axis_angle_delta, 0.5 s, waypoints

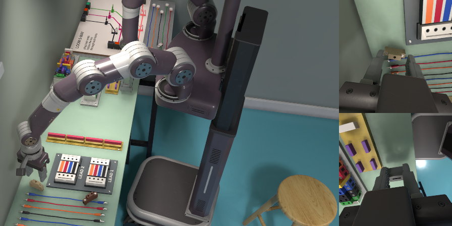R 318 -62 66, 0 0 -100, -98 -18 0, 29. L 445 524 74, 0 0 -100, -100 9 0, 45. Base. Camera -127 1296 1378, 12 -69 -72, -95 -28 11

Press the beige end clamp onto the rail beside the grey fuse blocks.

right position: 2.5 -1.4 5.0; rotation: -0.89 0.09 0.44 0.2; gripper: 0.0
left position: 0.0 0.0 0.0; rotation: 0.70 -0.29 0.66 0.4
base: 0.0 0.0 0.0
